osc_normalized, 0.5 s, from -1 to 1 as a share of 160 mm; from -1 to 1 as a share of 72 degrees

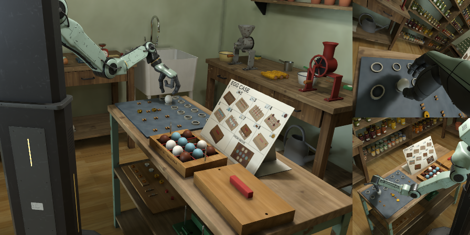R 645 -417 95, -1 0 -100, -16 -99 0, 46, tips 20 23 149, 31 89 150, 9 89 150, -14 48 80. Base. Camera -1223 -587 674, 93 6 -37, 8 -100 4

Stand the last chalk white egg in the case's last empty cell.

[0.001, 0.002, -0.169, 0.000, 0.000, 0.000, 0.33, -0.001, 0.023, -0.003, -0.006, -0.006, 0.000, 0.000, -0.013, -0.003, 0.000, 0.000, 0.000, 0.000, 0.000, 0.000]
